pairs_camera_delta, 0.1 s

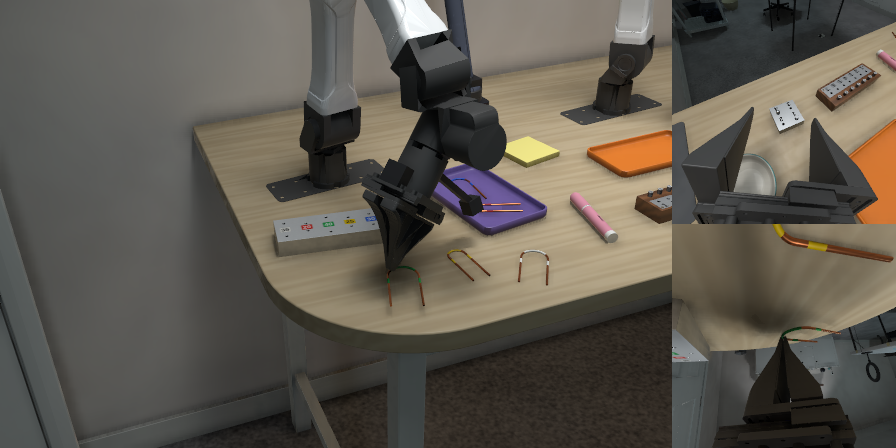R 75 49 967, -45 89 4, 71 38 -60, 1. L 675 -149 1150, -13 86 -49, -93 6 35, 75. Camera 571, -4 -86 -51

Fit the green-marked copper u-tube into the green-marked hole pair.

R: position x=-6 y=-21 z=-10 rotation rx=+3.6 ry=-6.6 rz=+1.5 grip=-1 | L: position x=+0 y=+0 z=+0
